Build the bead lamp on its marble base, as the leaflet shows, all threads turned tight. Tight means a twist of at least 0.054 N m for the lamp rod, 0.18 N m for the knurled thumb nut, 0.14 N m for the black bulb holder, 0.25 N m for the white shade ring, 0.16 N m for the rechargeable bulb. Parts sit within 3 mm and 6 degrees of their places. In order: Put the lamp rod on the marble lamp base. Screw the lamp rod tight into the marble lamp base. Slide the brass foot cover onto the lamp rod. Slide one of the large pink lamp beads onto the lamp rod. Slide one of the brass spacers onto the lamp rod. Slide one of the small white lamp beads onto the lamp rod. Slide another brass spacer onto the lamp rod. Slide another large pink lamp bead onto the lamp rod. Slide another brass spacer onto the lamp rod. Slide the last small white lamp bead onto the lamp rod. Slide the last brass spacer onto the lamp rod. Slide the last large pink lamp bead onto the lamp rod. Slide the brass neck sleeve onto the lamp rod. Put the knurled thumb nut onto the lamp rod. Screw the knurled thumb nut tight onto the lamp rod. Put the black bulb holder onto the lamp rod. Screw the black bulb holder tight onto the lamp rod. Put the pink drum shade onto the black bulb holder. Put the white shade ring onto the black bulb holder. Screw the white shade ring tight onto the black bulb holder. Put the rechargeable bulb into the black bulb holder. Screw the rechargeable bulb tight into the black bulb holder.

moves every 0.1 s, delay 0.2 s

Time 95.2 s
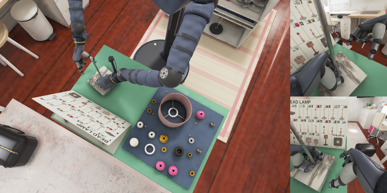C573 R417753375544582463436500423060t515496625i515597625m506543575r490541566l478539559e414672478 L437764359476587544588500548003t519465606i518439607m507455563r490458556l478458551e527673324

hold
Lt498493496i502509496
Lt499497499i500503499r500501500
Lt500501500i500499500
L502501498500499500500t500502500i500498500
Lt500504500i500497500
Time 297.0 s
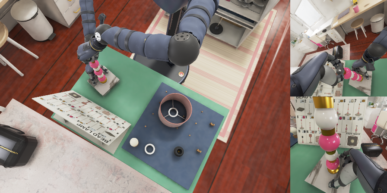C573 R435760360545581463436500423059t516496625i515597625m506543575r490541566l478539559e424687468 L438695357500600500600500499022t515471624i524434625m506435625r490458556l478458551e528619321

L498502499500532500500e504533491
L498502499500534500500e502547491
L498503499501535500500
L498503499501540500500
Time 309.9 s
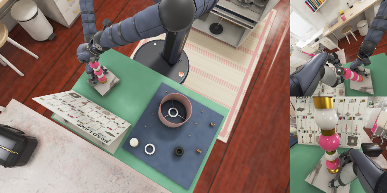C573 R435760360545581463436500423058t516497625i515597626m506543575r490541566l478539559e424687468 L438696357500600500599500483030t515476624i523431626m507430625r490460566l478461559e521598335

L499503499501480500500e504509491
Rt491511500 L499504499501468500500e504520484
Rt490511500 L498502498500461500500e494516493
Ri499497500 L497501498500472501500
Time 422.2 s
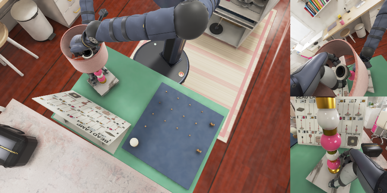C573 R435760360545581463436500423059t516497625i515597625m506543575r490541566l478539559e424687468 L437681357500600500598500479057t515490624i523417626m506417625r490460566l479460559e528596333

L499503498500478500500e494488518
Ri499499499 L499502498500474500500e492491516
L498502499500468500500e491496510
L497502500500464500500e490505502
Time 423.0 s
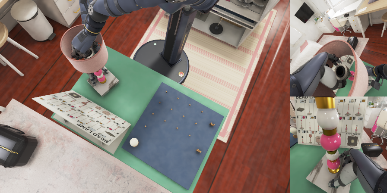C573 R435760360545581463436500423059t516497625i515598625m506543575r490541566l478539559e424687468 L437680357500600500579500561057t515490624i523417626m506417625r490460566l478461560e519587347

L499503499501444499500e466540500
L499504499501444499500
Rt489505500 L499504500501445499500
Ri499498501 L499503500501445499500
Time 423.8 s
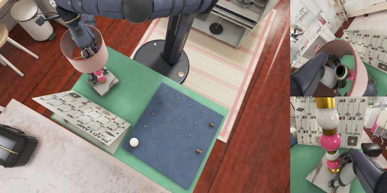C573 R435760360545581463436500423059t516497625i515597625m506543575r490541566l478539559e424688468 L437680357499600500435499576057t515490624i523417626m506417625r490460566l478461560e493612353

hold
hold
Lt500499500m500501500
Ri499498500 Lt500495500i500505500m500505500
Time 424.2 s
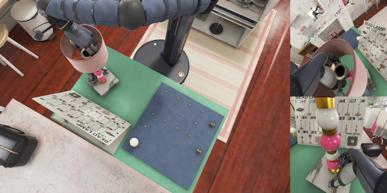C573 R435760360545581463436500423058t516497625i515597626m506543575r490541566l478539559e424688468 L437681357500600499412500547057t515490624i523417626m506417625r490460566l478461560e490621354

L499502499501501499500
Rt488504499 L499502499t500495500m500505500
L499503499500501500500t500499500i500501500m500501500
Lt500492499i500504499m500503499r500500499l501499499
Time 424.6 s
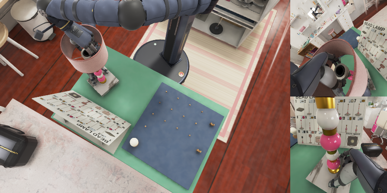C573 R435760360545581463436500423058t516497625i515597625m506543575r490541566l478539559e424687468 L437681357500600500412500548052t515487624i523420626m506420625r490460566l478461560e490621353

L498502499500505500500t500484498i500507499m500507498r500500497l501500497
Rt488504499 L498502499500524500500t501479497i499510499m500510498e507484498
L498502498500544500500r500500497l501500497e514472495
Rt488504499 L499502498500553500500t501480497i499512499m500511498r500500497l501500497
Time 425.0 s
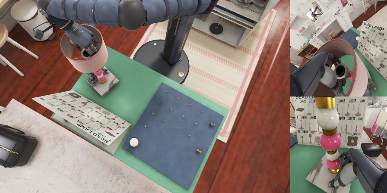C573 R435760360545581463436500423059t516497624i515597625m506543575r490541566l478539559e424688468 L437681357500600500414500550049t516485624i524421625m506421625r490460565l479461559e490620353

L499502498500554499500
L498503498500555499500t501480496r500500497l500500498
L498503498500555500500r500499497l500500498
Rt488504500 L499502498501555500500
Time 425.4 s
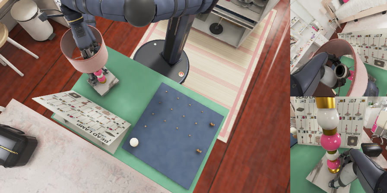C573 R435760360545581463436500423059t516497624i515598625m506543575r490541566l478539559e424688468 L437681357500600500468500595048t515484625i524421626m506421625r490460561l479461555e498611348

Rt488505500 L498503498501554500500i499510498r500499498l500499498e538495469
L498503499500554500500
Ri498498500 L499502499500554500500
L498503499500552500500r499499499l500499499e539511473
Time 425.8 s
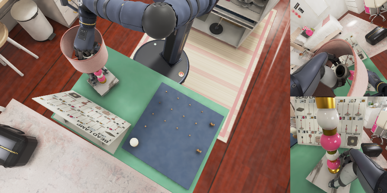C573 R435760360545581463436500423059t516497625i515597625m506543575r490541566l478539559e424687468 L437681357500600500547500588048t515485624i524422625m506422625r490459558l479461553e512608335

L498503499501550500500
L499502499501545500500
L498502499501540500500r500499499l500499499e518513488
L498502499500537500500
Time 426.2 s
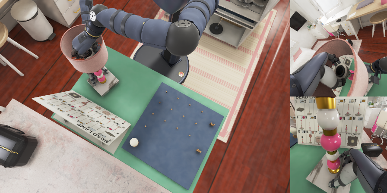C573 R435760360545581463436500423059t516497625i515597625m506543575r490541566l478539559e424687468 L437682357501600500595500530048t515485624i523422625m506422625r490458557l478459551e527612324

Rt489505499 L498502499500537501500
Rt489504499 L498502499500537501500e501535490
Ri499498500 L498503499500537500500
Ri499498501 L498503499500540499500
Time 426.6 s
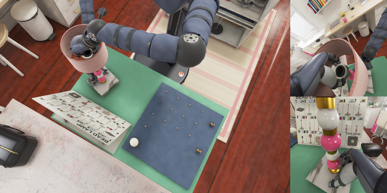C573 R435760360545581463436500423059t516497625i515597625m506543575r490541566l478539559e424687468 L437682357500600500597500474048t515485624i523422625m506422625r490458556l478458551e533620319

Rt489505500 L498503499500545500500
L498503499500550500500
Rt489505500 L499503499500553500500e461512518
Ri499498500 L498503499500555499500
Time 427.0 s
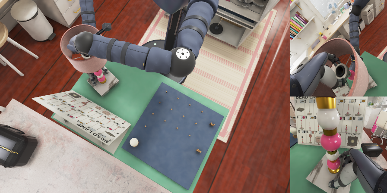C573 R435760360545581463436500423059t516497624i515597626m506543575r490541566l478539559e424688468 L437682357500600499566500425048t516485624i523422625m506422625r490458556l478458551e527634319

L498503499500556499500
L498503499500556499500e451497539
L499503499499555500500
L499503499499551500500e463489539
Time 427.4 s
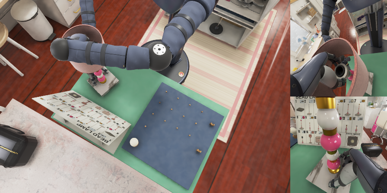C573 R435760360545581463436500423059t516497625i515597626m506543575r490541566l478539559e424688468 L437682357499600501482501402048t516485624i523422625m506422625r490458556l478458551e504639333

L499503499498543499500e470477536
L498503499498536499500e478469534
Ri499499500 L499502499498531499500e484469531
L499502498499519499500
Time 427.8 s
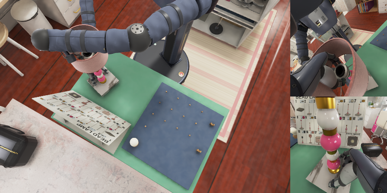C573 R435760359545581463436500423059t516497625i515597626m506543575r490541566l478539559e424687468 L437682357499600501428500431048t516485624i523422625m506422625r490458556l478458551e493634344

Ri500499499 L498502498499507499500t498479496i499510499r500499500
Rt489504499
hold
L499502498t499484497i499508499m500507498
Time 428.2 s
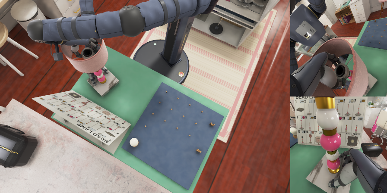C573 R435760360545581463436500423059t516497625i515597625m506543575r490541566l478539559e424688468 L437682357500600501411501455048t517485624i524422625m506422625r490457556l478458551e489627352

Ri499498501 L499501498t500495500i500503500m500503500
L499500498t501501500i500499500m500499500e502493502
Rt489505500 L499500498499499500500t501502500i500498500m500498500
L498501499499495500500t501503500i500496500m500497500
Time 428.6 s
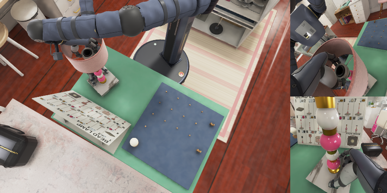C573 R435760360545581463436501423059t516497624i516598624m506543575r490541566l478539559e424687468 L437682357500600500411500455049t516485624i524421625m506422625r490457556l478458551e489627352

L499502498500477500500m500497500
Rt489505500i499497501 L499503498500457500500t500502500r500501501l500500501e522505468
L500503497501447500500t499501500r500502503l500502504
L500502497501445500500r500503505l501503504e541504454
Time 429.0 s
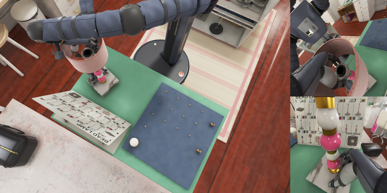C573 R435760360545581463436500423059t516497625i515598625m506543575r490541566l478539559e424687468 L437681357500600499418499442055t517488624i524418625m506419626r490457556l478458551e490626350

L499501498501444500500t498500500r500501506l500501504e547504455
Ri498498500 L498501499500444501500r500501504l501500502
L499501499500444501500l501500502
L499501499501445501500r500500502l501500502e547479477
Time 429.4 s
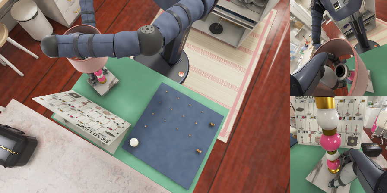C573 R435760360545581463436500423059t516497625i515597626m506543575r490541566l478539559e424688468 L437682357501600499484499401057t516489624i524417625m506417626r490460561l478461555e506628332

L499502499501446501500r500500502
L499502499501448501500r500500502l500500502e532463497
Rt489505499 L499502499501453501500r500500502l500500502
L498501500500457501500e507443524
